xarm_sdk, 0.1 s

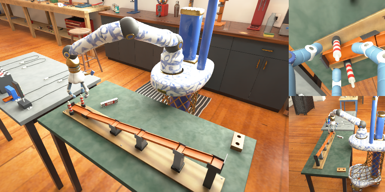R 522 -333 904, 1 2 -100, 81 58 2, 58, tips 0 -37 146, 32 19 146, -32 18 146. Base. Camera 1011 475 1495, -67 -48 -57, -58 81 0
arm.set_servo_cartesian([522.3, -333.4, 904.4, 178.7, -0.8, 125.6])
arm.set_gripper_position(346)
arm.move_thumb(0.0, -36.6, 146.5)
arm.move_index(32.3, 18.7, 146.3)
arm.move_middle(-32.0, 18.1, 146.3)
base.move(0.0, 0.0, 0.0)

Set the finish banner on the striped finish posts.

arm.set_servo_cartesian([510.3, -323.7, 932.2, 179.0, -0.4, 129.1])
arm.move_thumb(0.0, -36.4, 146.4)
arm.move_index(32.8, 18.8, 146.2)
arm.move_middle(-32.1, 18.3, 146.2)
